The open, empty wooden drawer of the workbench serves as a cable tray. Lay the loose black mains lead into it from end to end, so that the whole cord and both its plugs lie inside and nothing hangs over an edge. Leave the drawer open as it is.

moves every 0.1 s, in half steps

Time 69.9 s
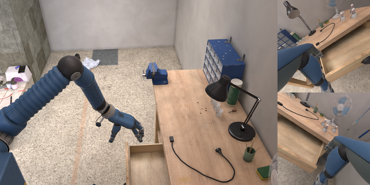C537 R482808402500600500600500505154t526483696i537667699m507668700r478668694e438655330 L474808543500600500400500495154t526517696i537333699m507332700r478331694e419647499

R498496498 L498496498t500499500i500501500m500501500r500501500
L507492497t500491502i500509501m500509500r500509500
L521488498t500488501i500513501m500512500r500512500
L545478498t500485501i500513500m500512500r500512500
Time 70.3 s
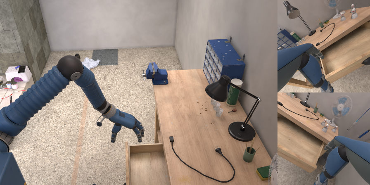C537 R482808402500600500600500505154t526483696i537667699m507668700r478668694e438655330 L476807543500600500400500495136t527506698i537345700m507343700r478342694e419647499

L571468499t500488500i500512500m500512500r500512500
L598460500t500488500i500512500m500512500r500512500
L616458502502502498500t500488500i500513500m500512500r500512500
R496498497 L626464500502504498500t500488500i500512500m500512500r500512500
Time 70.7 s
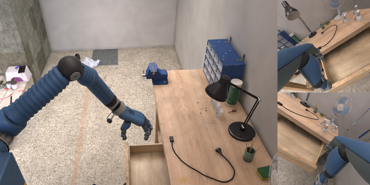C537 R483808402500600500600500505154t526483696i537667699m507668700r478668694e438655330 L491802544499600499400499496104t527490698i537362700m507358700r478358694e420647498

L632474501503506496500t500489500i500512500m500512500r500512500
L635484499501506496500t500490500i500512500m500512500r500512500
L638490502501508494500t500491500i500512500m500512500r500512500
L638494500501508494500t500491500i500512500m500512500r500512500
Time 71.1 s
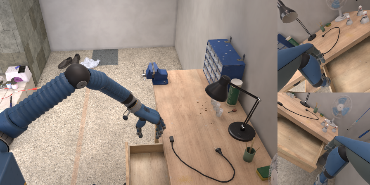C537 R482808402500600500600500505154t526483696i537667699m507668700r478668694e438655330 L513800545498600499400498500076t527478698i537378700m507374700r478374694e426655495

L636496500503508494500t500491500i500505500m500512500r500512500
L630502501503506494500t500491500i500505500m500505500r500505500
L622510499t500499500i500501500m499500500r500504500
L602516497t500495499i500507499m500502499
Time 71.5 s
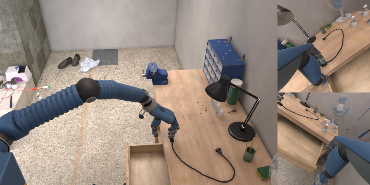C537 R482808402500600500600500505154t526483696i537667699m507668700r478668694e438655330 L535801545497600499400497503062t527470698i537383700m507381700r478383694e435671492

L576518498503502493500t500497500i500501500m500503500
L547512497t500493499i500503500m500502500
Lt501485498i500507499m500505499
L505498497501500494500t500497500i500501500m500501500
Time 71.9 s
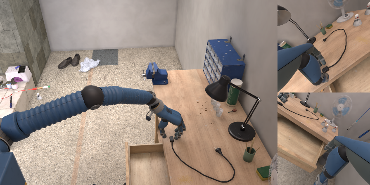C537 R482808402500600500600500505154t526483696i537667699m507668700r478668694e438655330 L543804545498600500400498504048t527461697i537389699m507385699r478384694e439682492

Lt499505501i500496500
Li500494501m500498501
hold
L498498498t500495500i500504500m500505500r500505500
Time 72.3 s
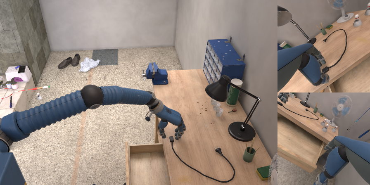C537 R482808401500600500600500505154t526483696i537667699m507668700r478668694e438655330 L544804545500600500400500504055t526465698i537384700m507385700r478384694e438681492

L502502498500498500500
L507506497500496500500t500495500i500505500m500505500r500505500
L509514498500494500500t500496500i500504500m500505500r500505500
L509520498t500496500i500504500m500505500r500505500
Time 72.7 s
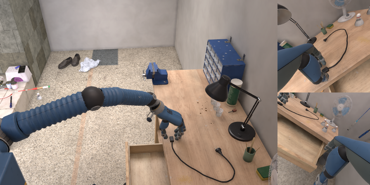C537 R482808402500600500600500505154t526483696i537667699m507668700r478668694e438655330 L545806545499600500400499502041t526458698i537391700m507393700r478391694e439684492

L507522497i500505500m500505500r500505500
L502520498500498498500t500496500i500504500m500505500r500505500
L498516498t500496500i500504500m500505500r500505500
L496510497t500496500i500505500m500505500r500505500
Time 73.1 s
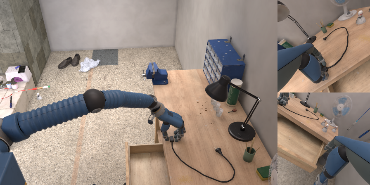C537 R482808402500600500600500505154t526483696i537667699m507668700r478668694e438655330 L546809545499600500400499501031t527454698i537396700m507398700r478397694e440687492

L496504497t500496500m500505500r500505500
Lt500495500i500505500m500505500r500505500
Lt500495500i500505500m500505500r500505500
Lt500494500i500505500m500505500r500505500
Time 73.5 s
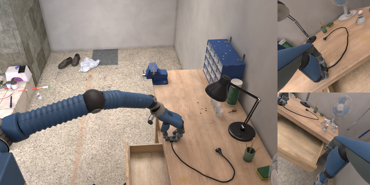C537 R482808402500600500600500505154t526483696i537667699m507668700r478668694e438655330 L546810545499600500400499501022t527452699i537403700m507405700r478404694e440688492

Lt500493499i500505500m500505500r500505500
L496498497t500495499i500501500m500501500r500505500
L496484497t501483495i500506497m500503498
L496462497t502472491i500513495m501506496
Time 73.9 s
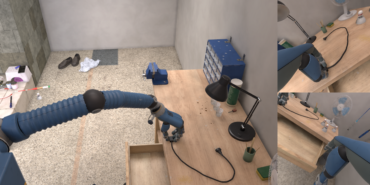C537 R482808402500600500600500505154t526483696i537667699m507668700r478668694e438655330 L546809545499600500400499501019t527449698i537404700m507406700r478410694e440688492

L497426495t503466488i500518493m501509495
L494392491500502498500t503469489m501510495e492456490
L490368486499502496500m500512496e486438489
L488356479497504495500e480432488
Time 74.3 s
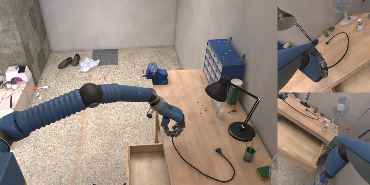C537 R482808401500600500600500505154t526483696i537667699m507668700r478668694e438655330 L546794544502600500400502502017t526448698i537404699m507405700r478410694e438677490

L488352475495504493500t503470490i499519494m500512495e479432484
L487352471495506493500e474432485
L486352467495508493500e472434486
L484352464495508493500e470436488
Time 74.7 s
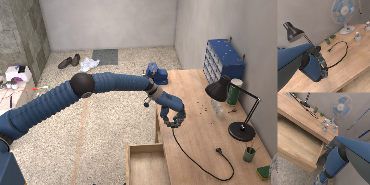C537 R482808402500600500600500505154t526483696i537667699m507668700r478668694e438655330 L545770540507600498400507504017t527448698i537404700m506406700r478410694e432661486

L482352464493508493500
L482352464493508493500
L484352464493508493500
L485352462493508493500
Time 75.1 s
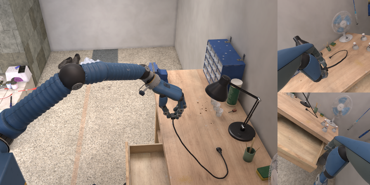C537 R482808402500600500600500505154t526483696i537667699m507668700r478668694e437655330 L543747534512599495401513508017t526448698i537404700m506406700r478410694e424647482

L485354462493508493500e469456492
L484354464494508491500
L484352464494508491500
L482352464492508490500
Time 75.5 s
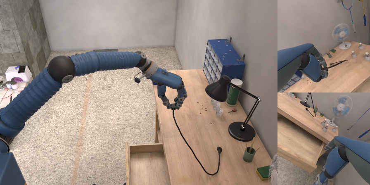C537 R482808402500600500600500505154t526483696i537667699m507668700r478668694e438655330 L541724529518598491402518512017t527448698i537404700m506406700r478410694e416637479

L485354462492508490500
L485356462493508493500
L484360464493508493500e477478504
L484366466493506493500e478480506
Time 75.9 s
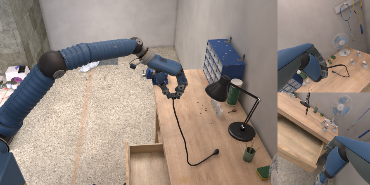C537 R482808402500600500600500505154t526483696i537667699m507668700r478668694e438655330 L539704523521597488404523515017t526448698i537404700m506406700r478410694e410629477

L484376468494506491500e480482510
L483384470494506491500e484488507
L481394472495506493500e486490508
L479400472495504493500e489492506
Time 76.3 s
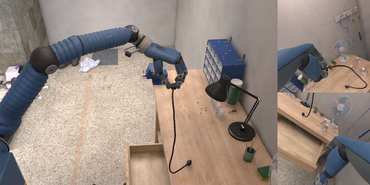C537 R482808402500600500600500505154t526483696i537667699m507668700r478668694e438655330 L537683518526595484406528517017t526448698i537404700m506406700r478410694e404624476

L475408471497504495500e487492506
L473412472497504495500e487492504
L469414472497504495500
L465414471497504495500
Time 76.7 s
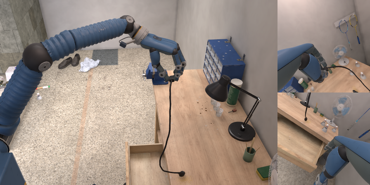C537 R482808402500600500600500505154t526483696i537667699m507668700r478668694e438655330 L533669514528594482407531518017t526448698i537404700m506406700r478410694e398620474

L459418470497504495500
L453426467496504497500
L446434461496504497500
L439444458
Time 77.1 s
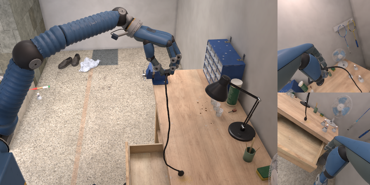C537 R482808402500600500600500505154t526483696i537667699m507668700r478668694e438655330 L526658509530593480408534520017t526448698i537404700m506406700r478410694e392615471

L430458452
L426468451
L422476448e450474462
L424482453e452478464
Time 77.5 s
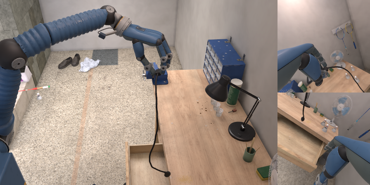C537 R482808401500600500600500505154t526483696i537667699m507668700r478668694e438655330 L515653501531593480408535520017t526448698i537404700m506406700r478410694e381609462

L433486459
L444490465500502502500
L466494475
L482496486
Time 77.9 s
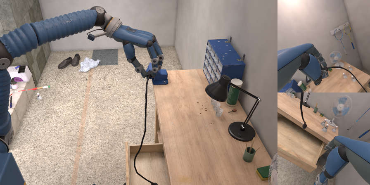C537 R482808402500600500600500505154t526483696i537667699m507668700r478668694e438655330 L506652496531593480408535520017t526448698i537404700m506406700r478410694e372606456

hold
hold
hold
hold
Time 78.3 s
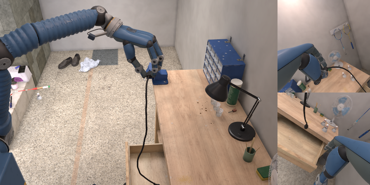C537 R482808402500600500600500505154t526483696i537667699m507668700r478668694e438655330 L506652496530593480408534520017t526448698i537404700m506406700r478410694e373606456

L495492493498500500500
L493490493t504470490i499520492
L493490493
hold
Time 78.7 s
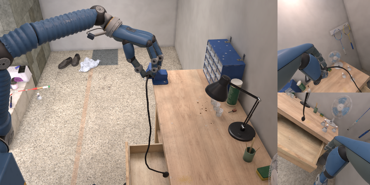C537 R482808402500600500600500505154t526483696i537667699m507668700r478668694e438655330 L506651496530593479408534520017t526448698i537404700m506406700r478410694e372606456

hold
hold
hold
hold
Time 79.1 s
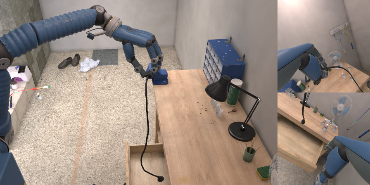C537 R482808402500600500600500505154t526483696i537667699m507668700r478668694e438655330 L506651496530593479408534520017t526448698i537404700m506406700r478410694e372606456

hold
hold
hold
hold
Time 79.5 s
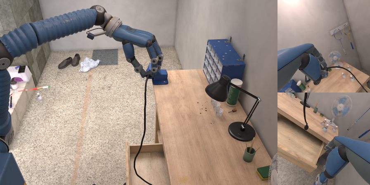C537 R482808402500600500600500505154t526483696i537667699m507668700r478668694e438655330 L506651496530593479408534520017t526448698i537404700m506406700r478410694e372606456

hold
hold
hold
hold
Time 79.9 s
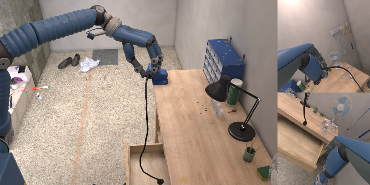C537 R482808402500600500600500505154t526483696i537667699m507668700r478668694e438655330 L506651496530593479408534520017t526448698i537404700m506406700r478410694e372606456

hold
hold
hold
hold
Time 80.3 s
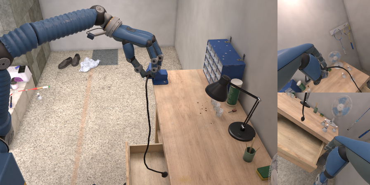C537 R482808402500600500600500505154t526483696i537667699m507668700r478668694e438655330 L506651496530593479408534520017t526448698i537404700m506406700r478410694e372606456

Lt504471490m501512494
hold
hold
hold
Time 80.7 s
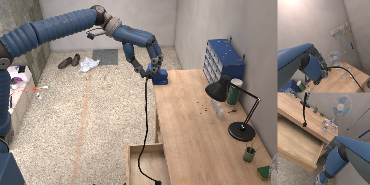C537 R482808402500600500600500505154t526483696i537667699m507668700r478668694e438655330 L506651496530593479408534520017t527448698i537404699m507406699r478410694e372606456

hold
hold
hold
hold
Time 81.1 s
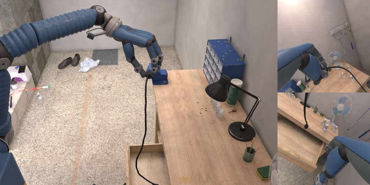C537 R482808402500600500600500505154t526483696i537667699m507668700r478668694e438655330 L506651496530593479408534520017t527449698i537404699m507406699r478410694e372606456

hold
hold
hold
hold
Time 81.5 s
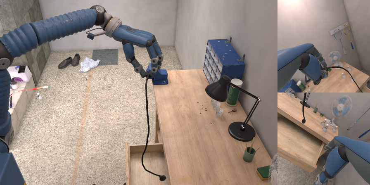C537 R482808402500600500600500505154t526483696i537667699m507668700r478668694e438655330 L506651496530593479408534520017t527449698i537404699m507406699r478410694e372606456

hold
hold
hold
hold
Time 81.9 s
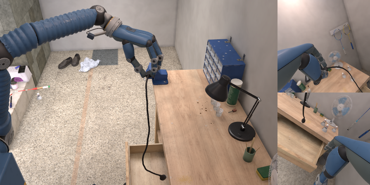C537 R482808402500600500600500505154t526483696i537667699m507668700r478668694e438655330 L506651496530593479408534520017t527449698i537404699m507406699r478410694e372606456

hold
hold
hold
hold
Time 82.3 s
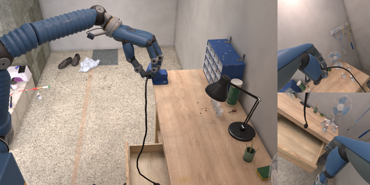C537 R482808402500600500600500505154t526483696i537667699m507668700r478668694e438655330 L506651496530593479408534520017t527449698i537404699m507406699r478410694e372606456

hold
L495512495
L493530495
L491564494
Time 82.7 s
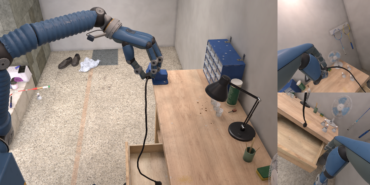C537 R482808402500600500600500505154t526483696i537667699m507668700r478668694e438655330 L505653496530593479408534520017t527449698i537404699m507406699r478410694e372606455

L491588496
L493614497
L496626497502498502500e526510511
L506634499503496505500
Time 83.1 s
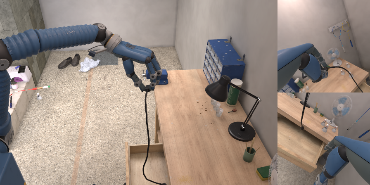C537 R482808402500600500600500505154t526483696i537667699m507668700r478668694e438655330 L505673496530593480408534520017t527449698i537404699m507406699r478410694e372606455

L518634499505496507500
L528630501507494507500
L538628501506494509500
L540630506508492510500
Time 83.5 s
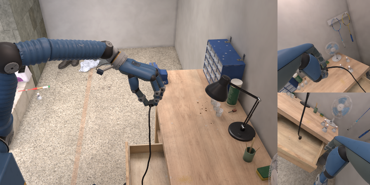C537 R482808402500600500600500505154t526483696i537667699m507668700r478668694e438655330 L510695496527595483406529518017t527449698i537404699m507406699r478410694e380609455

L539628510508492510500e584542508
L533628517509490508500e581542515
L528628524507492507500
L525628529507492507500
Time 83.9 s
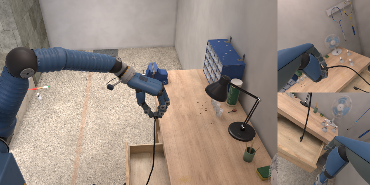C537 R482808402500600500600500505154t526483696i537667699m507668700r478668694e438655330 L516717500522597488404523515017t527449698i537404699m507406699r478410694e391615457

L522630533507492505500
L520628534507492505500
R498498498 L515628538505492505500
L508628542505494507500
